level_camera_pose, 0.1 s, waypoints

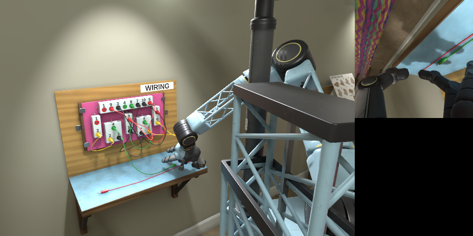R 53 562 1065, 9 81 58, -92 -16 37, 21, tips 0 -23 158, 30 125 157, 0 21 160, -30 125 157. Base. Camera 1342, 0 29 96, 100 1 0
R513640516509581558408484537021t500500500i500500500m500500500r500500500 B500500500

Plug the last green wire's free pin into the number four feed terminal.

R508641521516582555413484548021t500499500m500499500
